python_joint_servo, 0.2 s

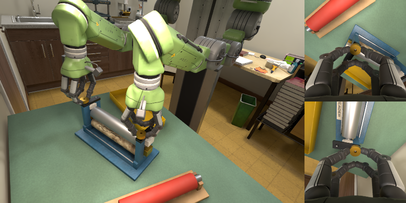R joints -7 58 16 41 112 153 109, 690 -140 1018, 1 -7 -100, 98 22 0, 20, tips 18 -18 146, 18 19 146, -18 5 141, -18 -5 141. L joints -7 53 32 26 121 150 -116, 669 118 1017, -6 -4 -100, 48 -88 0, 20, tips 18 18 146, 18 -18 146, -18 -5 141, -18 5 141. Torso joints 689. Base. Camera 955 312 1336, -72 -43 -54, -57 81 11
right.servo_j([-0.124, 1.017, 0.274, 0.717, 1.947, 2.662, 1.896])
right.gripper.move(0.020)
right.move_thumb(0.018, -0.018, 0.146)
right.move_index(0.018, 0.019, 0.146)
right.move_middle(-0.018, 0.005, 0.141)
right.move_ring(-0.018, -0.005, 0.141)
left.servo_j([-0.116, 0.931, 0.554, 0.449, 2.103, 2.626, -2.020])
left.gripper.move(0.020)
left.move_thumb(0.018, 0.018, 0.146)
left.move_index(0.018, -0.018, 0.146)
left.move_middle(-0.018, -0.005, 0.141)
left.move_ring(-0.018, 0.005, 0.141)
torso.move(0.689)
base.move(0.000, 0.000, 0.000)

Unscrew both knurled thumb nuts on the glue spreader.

right.servo_j([-0.126, 1.003, 0.321, 0.674, 2.041, 2.564, 1.496])
right.gripper.move(0.006)
right.move_thumb(0.018, 0.005, 0.136)
right.move_index(0.018, -0.014, 0.130)
right.move_middle(-0.018, -0.010, 0.133)
right.move_ring(-0.018, 0.011, 0.133)
left.servo_j([-0.115, 0.947, 0.473, 0.545, 2.114, 2.640, -1.535])
left.gripper.move(0.006)
left.move_thumb(0.018, -0.011, 0.130)
left.move_index(0.018, 0.022, 0.122)
left.move_middle(-0.018, 0.021, 0.125)
left.move_ring(-0.018, -0.020, 0.125)
